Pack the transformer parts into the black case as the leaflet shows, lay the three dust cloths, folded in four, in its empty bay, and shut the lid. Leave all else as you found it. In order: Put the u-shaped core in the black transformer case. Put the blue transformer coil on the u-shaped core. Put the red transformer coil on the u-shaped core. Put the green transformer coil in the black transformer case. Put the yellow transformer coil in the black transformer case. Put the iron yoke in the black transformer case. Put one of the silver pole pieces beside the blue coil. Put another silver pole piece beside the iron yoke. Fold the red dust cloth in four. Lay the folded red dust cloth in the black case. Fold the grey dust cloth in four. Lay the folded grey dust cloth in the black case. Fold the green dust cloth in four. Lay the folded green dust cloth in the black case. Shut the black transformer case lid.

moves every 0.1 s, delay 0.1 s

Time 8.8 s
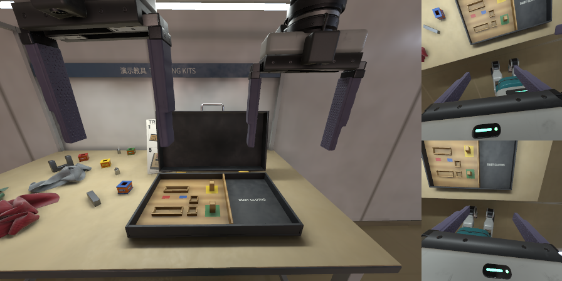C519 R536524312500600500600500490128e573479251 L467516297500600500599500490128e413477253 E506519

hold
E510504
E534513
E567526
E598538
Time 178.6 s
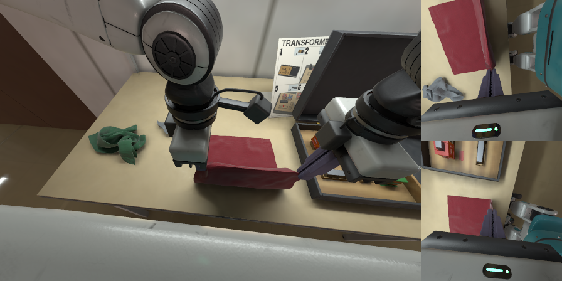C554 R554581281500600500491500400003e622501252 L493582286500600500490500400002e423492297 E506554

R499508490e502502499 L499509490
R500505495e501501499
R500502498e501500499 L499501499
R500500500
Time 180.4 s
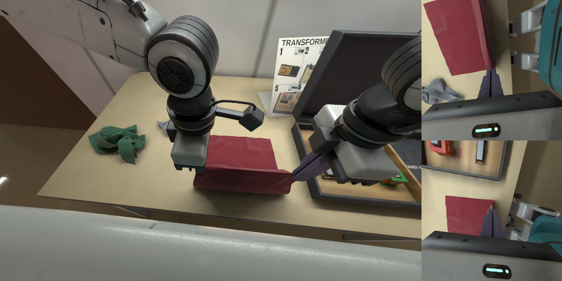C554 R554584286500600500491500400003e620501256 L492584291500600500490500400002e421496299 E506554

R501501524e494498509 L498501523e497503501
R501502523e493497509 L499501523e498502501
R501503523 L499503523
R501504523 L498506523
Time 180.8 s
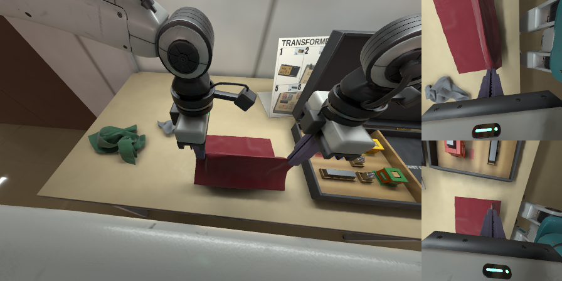C554 R554585296500600500491500400003e617501261 L492585301500600500490500400002e420498300 E506554

R501507523 L499508522
R501510522 L499510520
R501512520 L499512520
R501513520 L499514519
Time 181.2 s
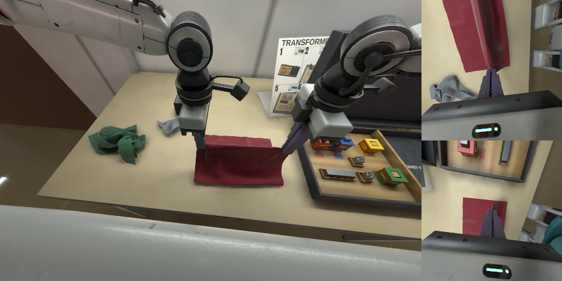C554 R555589306500600500491500400003e614503266 L491589311500600500490500400002e420502302 E506554

R501514519 L499515517
R502515518 L499515517e504507504
R502517517 L499516517e505507504
R502518516 L499517516
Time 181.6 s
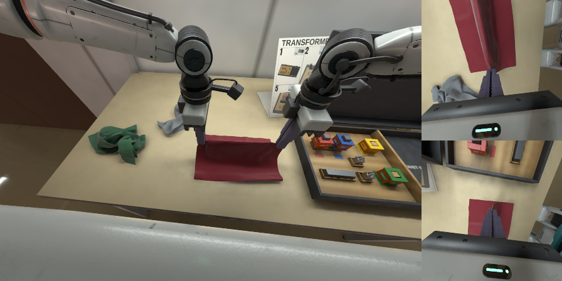C554 R555595315500600500491500400003e611507272 L491596319500600500490500400002e421506304 E506554

R502518516 L499518515
R502519515e493506510 L499519513
R501520512 L499520511
R501521509 L499521509
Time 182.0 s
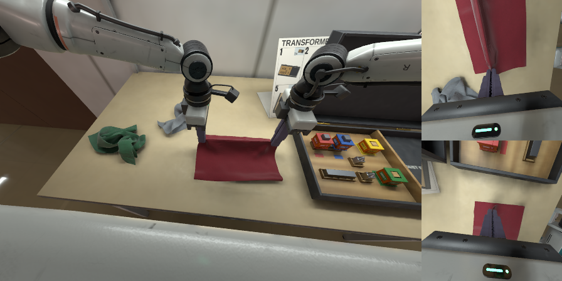C554 R555604321500600500491500400003e608510276 L491604325500600500490500400002e423512306 E506554

R502521505 L499521506
R502519503 L500518503
R502515501 L500515501
R502512500 L499512500
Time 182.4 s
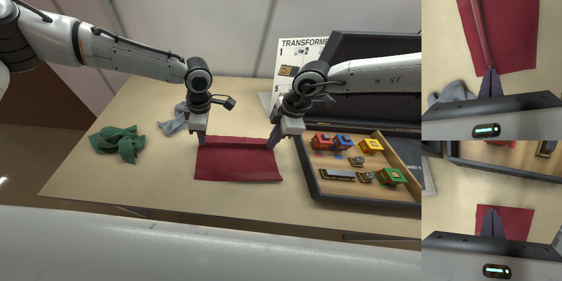C554 R555612324500600500491500400003e607514279 L491612327500600500490500401002e425517308 E506554

R502509499
L499502500
hold
hold
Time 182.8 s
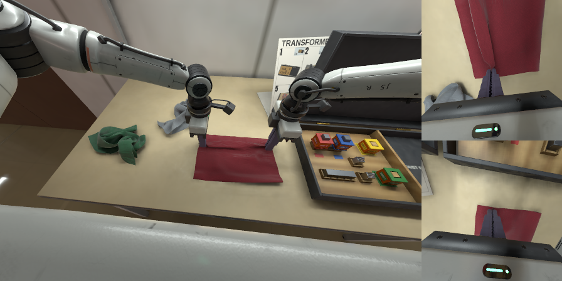C554 R555615324500600500491500400003e607515279 L491614328500600500490500401002e425518308 E506554

R501500501500500500540 L499501502500499501540
R501500504500500500540 L500501504500499501540
R502500505500501500540 L501501504500500500540e504497500
R500500505500500500540 L502500504500500500540e504498500
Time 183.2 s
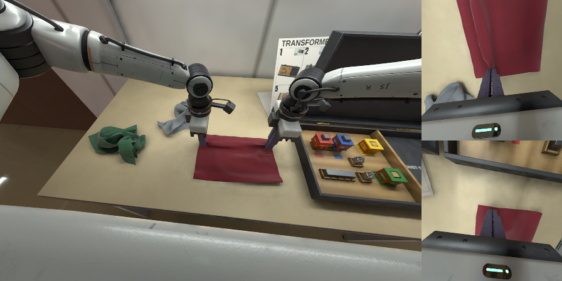C554 R555615325500600500491500400003e607516280 L491615329499600500491500400023e426517308 E506554

R499499505500500500540 L502499505500500500526e504501501
R499499504500500500540 L502499505
R500500503500500500519
hold
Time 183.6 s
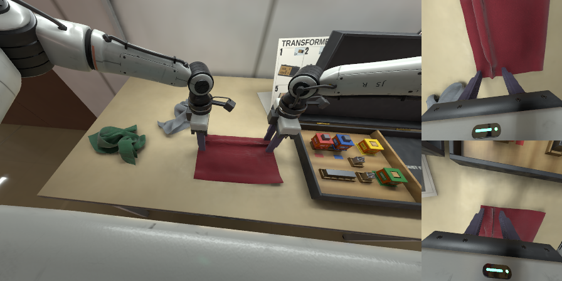C554 R555615327500600500491500400060e606516281 L492615331500600500491500400060e427518308 E506554

R500500500
hold
hold
hold
R500493501 L500492501
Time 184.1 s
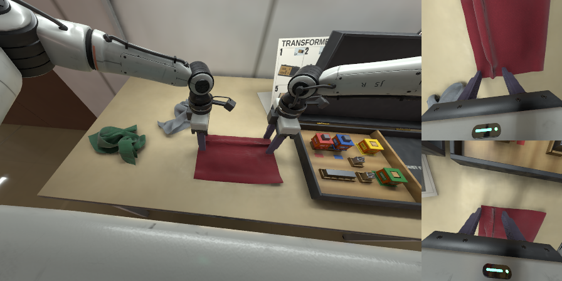C554 R555615327500600500491500400060e606516281 L492615331500600500491500400060e427518308 E506554

R500485503 L499483503
R500478503 L498475503
R499474501 L495470502
R494473497e497484496 L490469500e488483493
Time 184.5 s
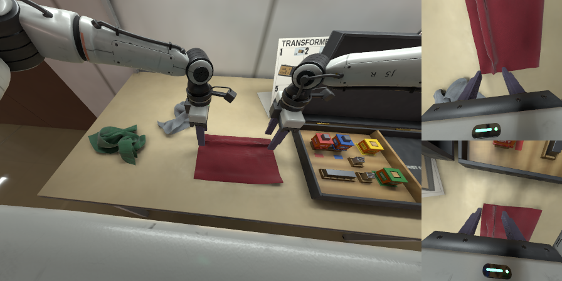C554 R555606328500600500491500400060e606513279 L491604332500600500491500400060e424513307 E506554

R488475493 L485471499e484483491
R482479490 L480474497e480486490
R479484489 L476477496e476488489
R478488487 L473480495
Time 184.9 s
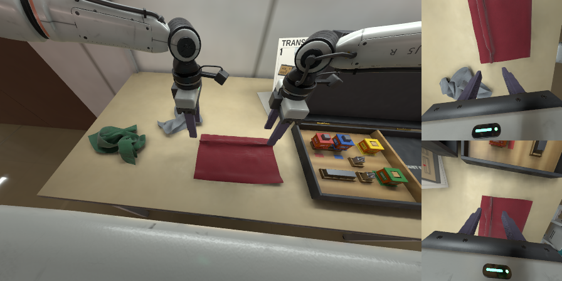C554 R548596324500600500491500400060e603506278 L482592331500600500491500400060e415507302 E506554

R477490486 L471483494
R476492485 L470487493
R476494485 L471489493
R481497488 L476492494
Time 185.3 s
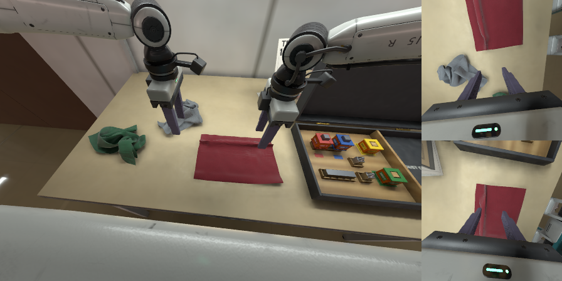C554 R538593318500600500491500400060e599503280 L469586328500600500491500400060e402505296 E506554

R487499492 L483495496
R494500496 L492498498
hold
R500500500
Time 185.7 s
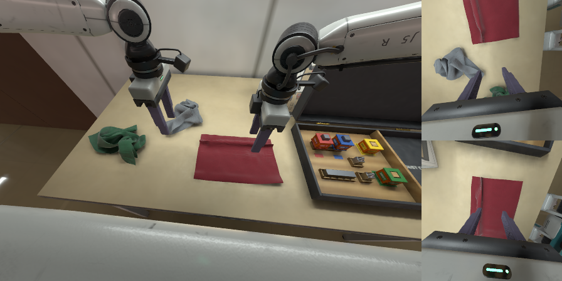C554 R534592316500600500491500400060e597502281 L465585327500600500491500400060e398505293 E506554

hold
hold
R506501503500500500493 L507503501500500500493e508496503
R512503506 L515506502
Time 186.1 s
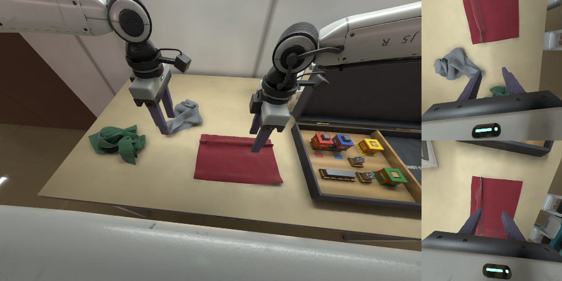C554 R535592316500600500491500400060e598502281 L466585327500600500491500400060e400505294 E506554

R518506509 L523509503
R522508511500500500493 L528513503
R523511511 L529516503500500500493
R521513511500500499493 L527518503
